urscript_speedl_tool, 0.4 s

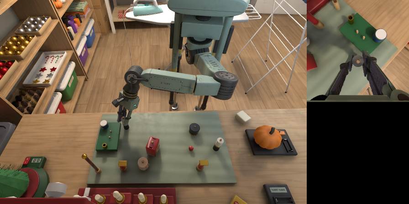R -173 705 450, -30 91 -29, -69 0 72, 24. Camera 1651, -3 78 62, 100 4 0

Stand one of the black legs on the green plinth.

speedl(in_tool([0.004, 0.000, -0.008, 0.00, 0.00, 0.00]), a=5)
rq_move(226)
